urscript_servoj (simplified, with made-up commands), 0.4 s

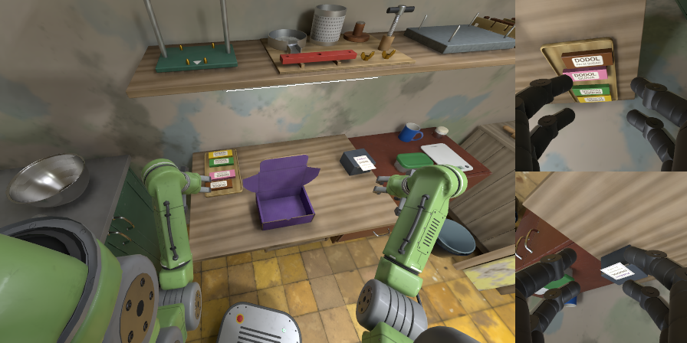R joints 20 -15 70 66 39 -109 -62, 581 -362 215, 52 -12 -85, 22 98 0, 43, tips 18 -30 147, 18 29 147, -18 29 147, -18 -30 147. L joints 20 -21 42 117 54 -134 -45, 462 318 214, 52 11 -85, -22 98 0, 53, tips 18 35 147, 18 -34 147, -18 -34 147, -18 35 147. Torso joints 802. Base. Camera 108 18 784, 63 13 -77, 20 -98 0
right: servoj([0.3561, -0.2619, 1.2244, 1.1599, 0.6868, -1.9054, -1.0754])
right: rq_move(167)
right: set_thumb([0.018, -0.030, 0.147])
right: set_index([0.018, 0.029, 0.147])
right: set_middle([-0.018, 0.029, 0.147])
right: set_ring([-0.018, -0.030, 0.147])
left: servoj([0.3437, -0.3648, 0.7254, 2.0426, 0.9364, -2.3385, -0.7898])
left: rq_move(148)
left: set_thumb([0.018, 0.035, 0.147])
left: set_index([0.018, -0.034, 0.147])
left: set_middle([-0.018, -0.034, 0.147])
left: set_ring([-0.018, 0.035, 0.147])
set_torso([0.802])
set_base([0.000, 0.000, 0.0000])

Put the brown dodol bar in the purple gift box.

right: servoj([0.3586, -0.2616, 1.2241, 1.1595, 0.6887, -1.9053, -1.0772])
right: set_index([0.018, 0.030, 0.147])
right: set_middle([-0.018, 0.030, 0.147])
right: set_ring([-0.018, -0.029, 0.147])
left: servoj([0.3406, -0.3666, 0.7262, 2.0450, 0.9345, -2.3392, -0.7876])
left: rq_move(147)
left: set_index([0.018, -0.035, 0.147])
left: set_middle([-0.018, -0.035, 0.147])
set_base([0.028, 0.081, -0.0672])
